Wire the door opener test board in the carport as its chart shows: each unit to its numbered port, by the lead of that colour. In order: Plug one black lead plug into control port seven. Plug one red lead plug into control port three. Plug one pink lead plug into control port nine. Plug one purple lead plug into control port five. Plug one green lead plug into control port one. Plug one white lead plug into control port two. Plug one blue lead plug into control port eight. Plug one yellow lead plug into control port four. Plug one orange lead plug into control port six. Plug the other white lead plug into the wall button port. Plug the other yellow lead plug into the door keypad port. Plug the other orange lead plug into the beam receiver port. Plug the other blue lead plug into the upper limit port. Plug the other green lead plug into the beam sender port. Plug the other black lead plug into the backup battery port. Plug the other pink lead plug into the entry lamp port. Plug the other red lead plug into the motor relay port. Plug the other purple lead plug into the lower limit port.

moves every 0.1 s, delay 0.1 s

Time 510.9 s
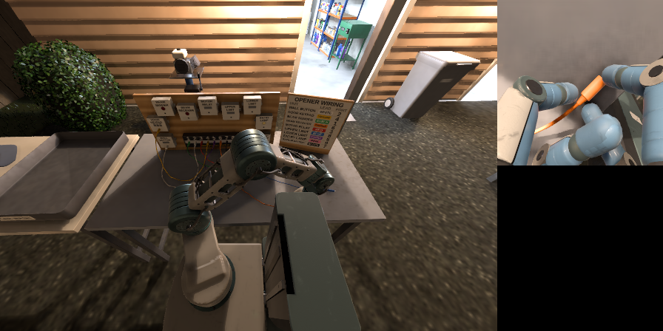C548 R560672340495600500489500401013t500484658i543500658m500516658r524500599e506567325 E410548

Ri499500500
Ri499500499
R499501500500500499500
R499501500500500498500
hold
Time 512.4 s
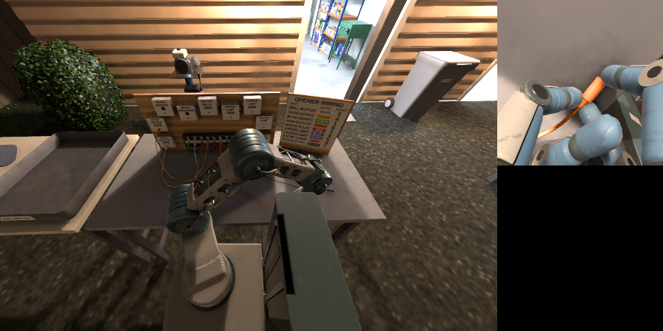C548 R560672340497600500489500401002t500491657i543500658m500512656r524500599e505566325 E410548

Rt500504498
hold
hold
R500497500i499500500
R500493500
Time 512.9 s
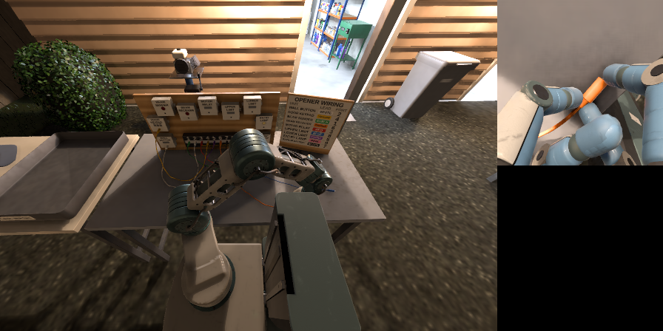C548 R560672340497600500489500401002t500491657i545500657m500512656r524500599e505566325 E410548

R500487500
R500484500
R500486500
R501490500
hold
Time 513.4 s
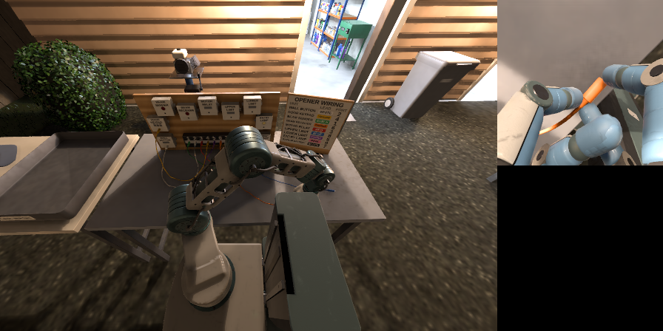C548 R560666340497600500489500401002t500491657i544500657m500512656r524500599e502564324 E410548

R500499500
hold
hold
Ri492500501
hold
Ri491500500
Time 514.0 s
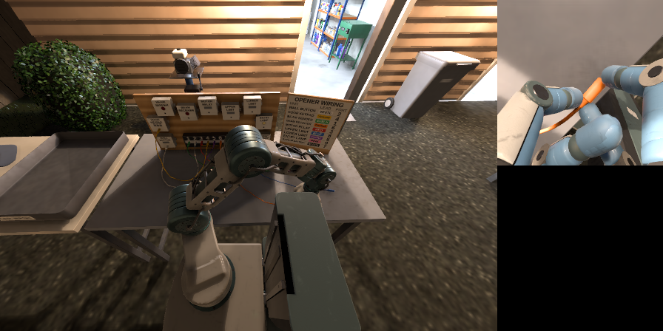C548 R560665340497600500489500401002t500491657i541500658m500512656r524500599e502563324 E410548

Ri490500499
Ri490500499
Ri489500498
hold
hold
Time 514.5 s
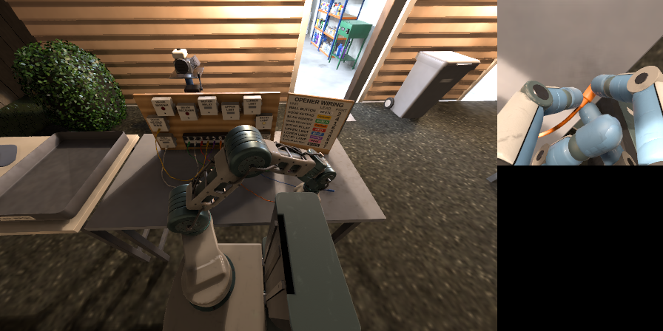C548 R560665340497600500489500401002t500491657i527500657m500512656r524500599e502563324 E410548

hold
Ri498500501
Ri496500501
Ri494500501
Ri493500500
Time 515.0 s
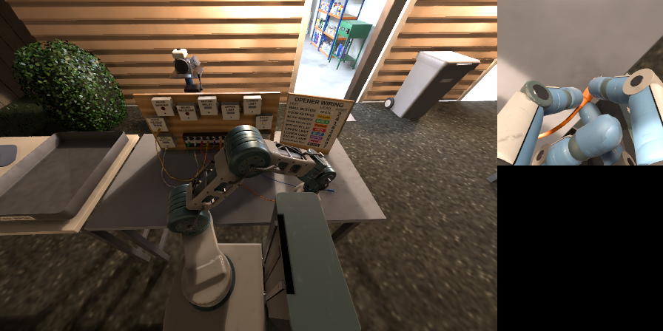C548 R560665340497600500489500401002t500491657i525500658m500512656r524500599e502563324 E410548

hold
Ri496500498
hold
hold
hold
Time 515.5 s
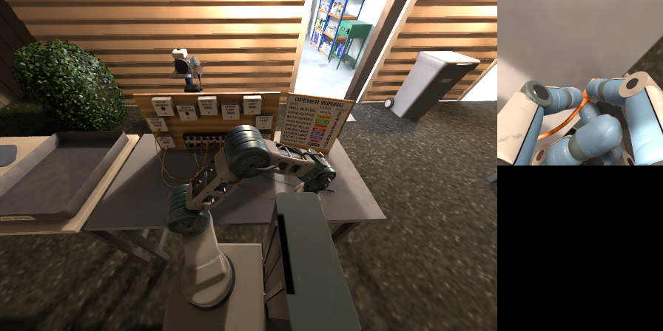C548 R560665340497600500489500401002t500491657i522500658m500512656r524500599e502563324 E410548

R500494500500499499500
R500487500500497498500
R498476501500493497500
R494468503500490496500
R483468508500488495500
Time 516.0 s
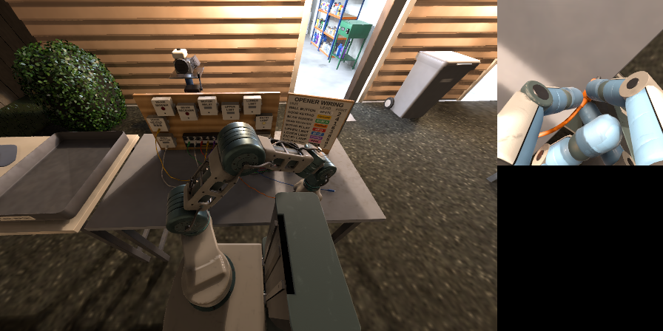C548 R560658341501600500497500400002t500491657i522500658m500512656r524500599e498561324 E410548

R473472514500487494500
R467478518500487494500
R464483519500488495500
R463485519501488495500
R463485520501487495500
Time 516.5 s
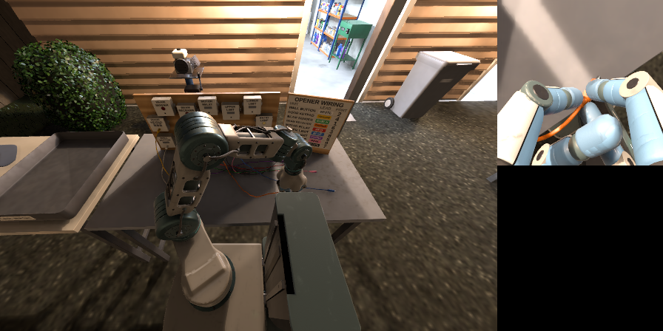C548 R544645349511599502520500402002t500491657i522500658m500512656r524500599e478553321 E410548

R462485519501487495500
R463485520502488495500
R463485519502488496500
R463486519502488496500
R463486519502487496500
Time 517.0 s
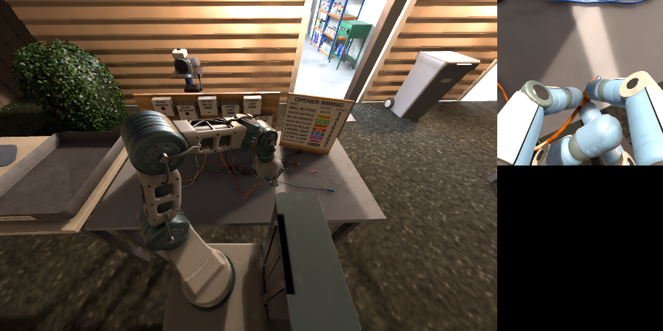C548 R524636360520598509542500409002t500491657i522500658m500512656r524500599e459548314 E410548

R463485519503487495500
R463485519503488495500
R463485520503488496500
R463486519503488496500
R464486519504487496500
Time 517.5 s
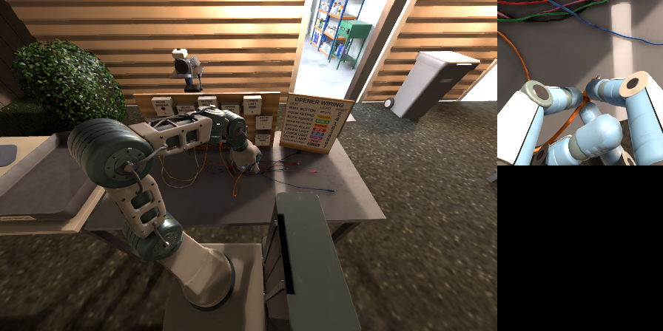C548 R504628371525595520563500422002t500491657i522500658m500512656r524500599e445546305 E410548

R464485519504487496500
R464485519504488497500
R463485520505488497500
R463486519505487497500
R464486519505487497500
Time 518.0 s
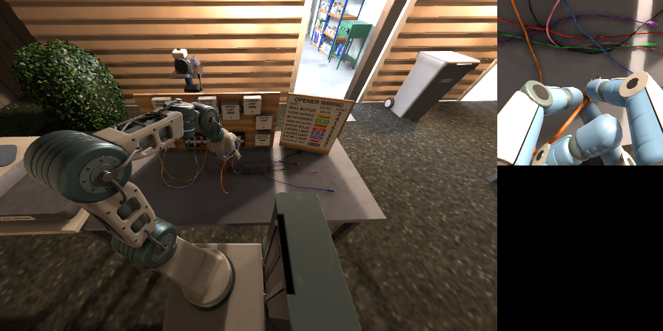C548 R484620382526591533579500439002t500491657i522500658m500512656r524500599e438545297 E410548

R464485519505487497500
R464485519505487497500
R464485519505488498500
R464486520505488498500
R464486520505487498500
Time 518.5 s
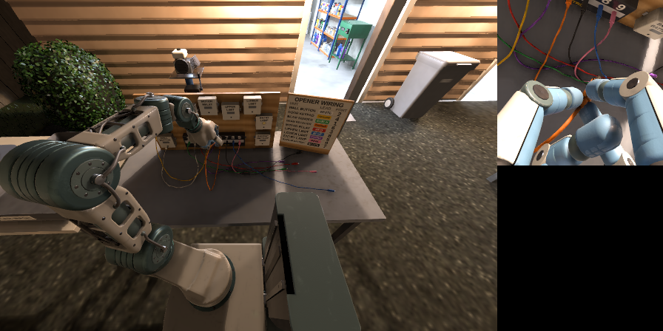C548 R464612392521586547591500459002t500491657i522500658m500512656r524500599e435545293 E410548

R464486519506487498500
R464485519506487499500
R464485519506487499500
R464485519506487499500
R465486519506488500500
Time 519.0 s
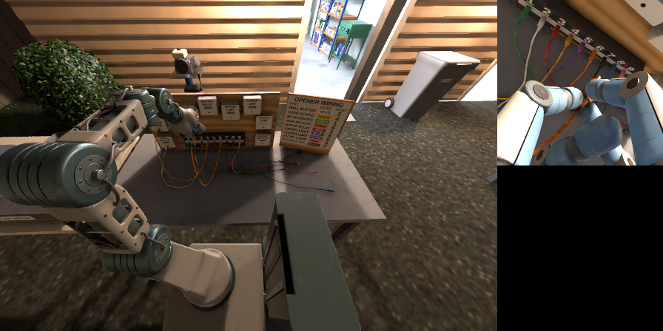C548 R444604403511580559598500482002t500491657i522500658m500512656r524500599e434545293 E410548

R466488520506488500500
R469493522506489500500
R474499523505490500500
R481505524503493501500
R487512523502495501500
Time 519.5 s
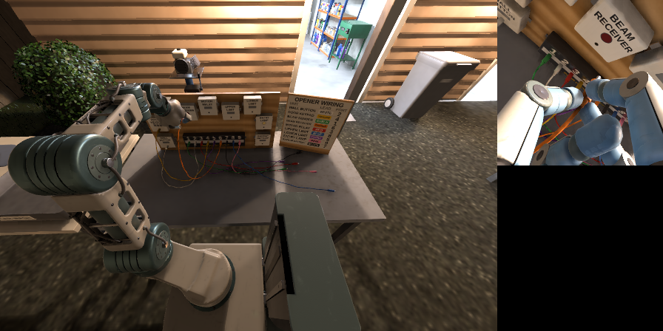C548 R427600415499574567600500502002t500491657i522500658m500512656r524500599e433546299 E410548

R492516521
R496516518
R498514514501499500500
R499511510
R500505505
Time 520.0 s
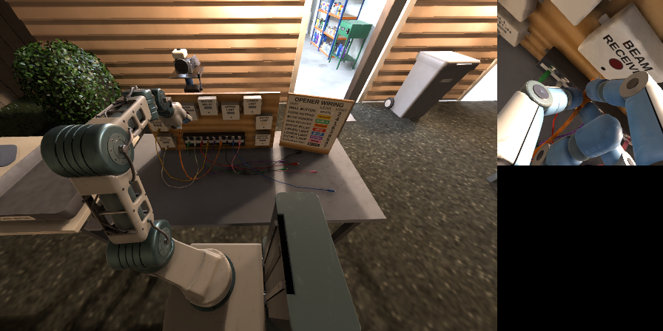C548 R424608425496573568600500506002t500491657i522500658m500512656r524500599e432549309 E410548

hold
R501500500
hold
hold
hold
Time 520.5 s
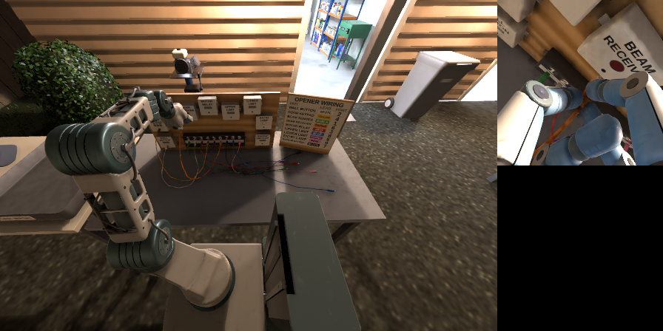C548 R424609426496573568600500506002t500491657i522500658m500512656r524500599e432549311 E410548

hold
R500501502503500500500
R500503504505499500500
R501506506507498500500
R502507508509498501500
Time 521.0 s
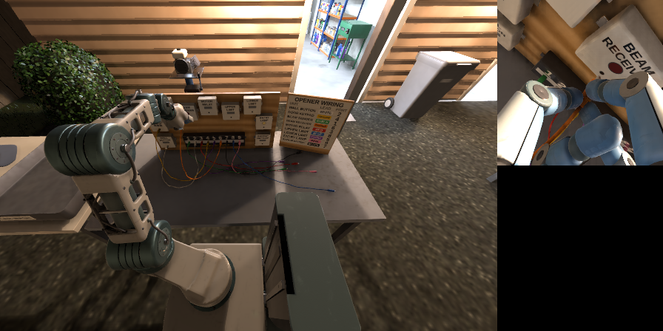C548 R424610428495569572600500507002t500491657i522500658m500512656r524500599e432549311 E410548

R503507506507498501500
R502506504
R502505504501500500500
R501504504
R502504503
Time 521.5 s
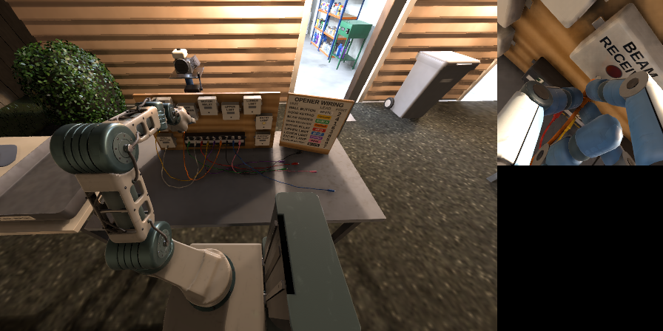C548 R425613431493563577600500509002t500491657i522500658m500512656r524500599e433550312 E410548

R502504503
R502503504
R500500504
R500500504
R500500504
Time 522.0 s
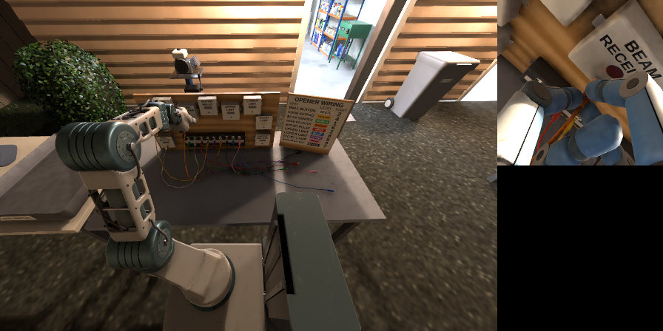C548 R426614432493563577600500509002t500491657i521500657m500512656r524500599e433550314 E410548

R500499504
hold
hold
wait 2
R500500504
R500500505500499500500
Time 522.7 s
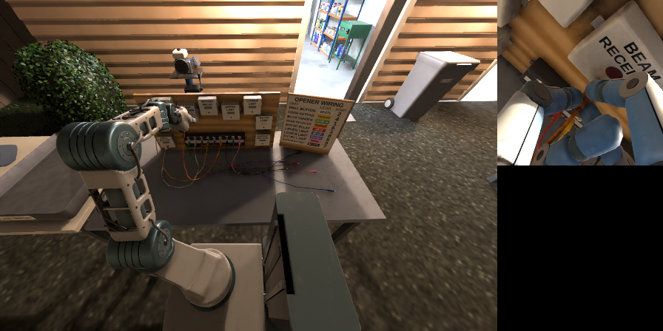C548 R426614433493563577600500509002t500491657i521500657m500512656r524500599e433550314 E410548

R501500506
R501499507501499500500i505500500
R500499508501499500500i508500501
R500499509
R500498509501499500500i503500501m500495498
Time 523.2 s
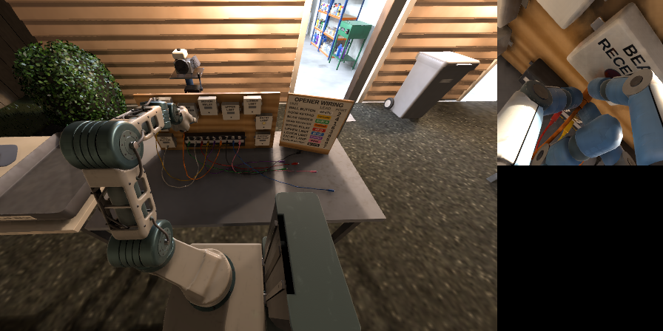C548 R426614434492563577599500511001t500490657i526500658m500511655r524500599e434551316 E410548

R500499509i499500500
Ri497500500
hold
hold
R500499504
R500499502
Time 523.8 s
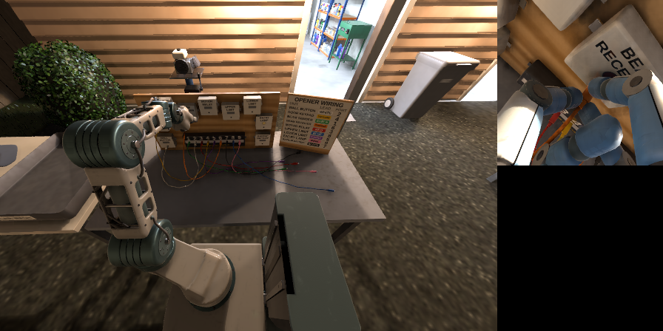C548 R426614435491563577599500511002t500490657i525500658m500511655r524500599e434551316 E410548

R500499501
R500499500
R500499499
hold
hold
hold
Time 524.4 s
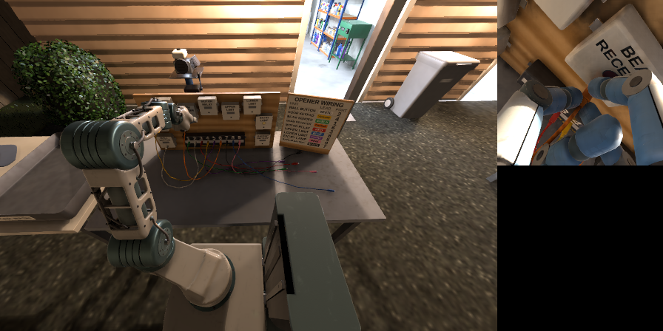C548 R426614434491563577599500511002t500490657i525500658m500511656r524500599e434551315 E410548

hold
hold
R499499500
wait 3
Rt500491499m500506500
hold
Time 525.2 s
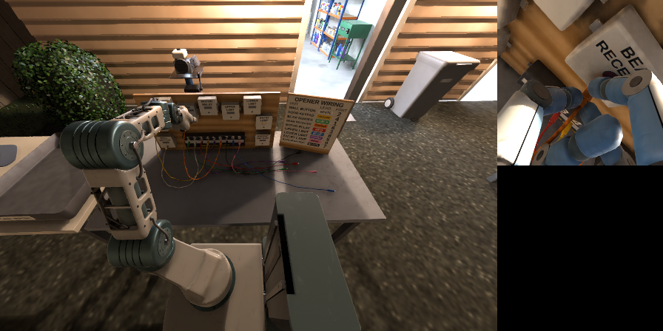C548 R426614434491563577599500511003t500490657i525500658m500512656r524500599e434551315 E410548

Rt500491499m500506500
Rt500491501m500506500
Rt500496502m500504501
Rt500500501
hold
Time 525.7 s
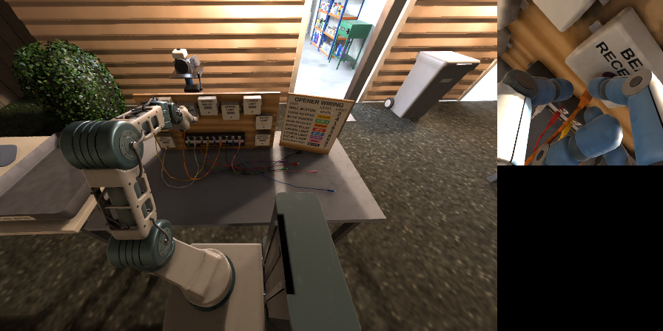C548 R426614434491563577599500511024t500477657i525500658m500520656r524500599e434551315 E410548

Rt500502500m500500501
hold
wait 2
R501496496
R501492490
R502487480
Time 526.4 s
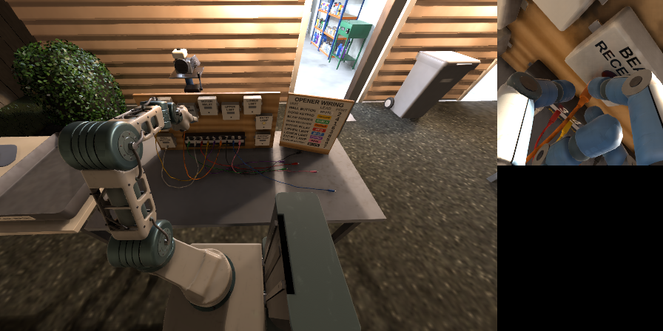C548 R426613433491563577599500511022t500480657i525500658m500520658r524500599e434550314 E410548

R503484471
R503487461
R502492454499500500500
R502495450
R502496449
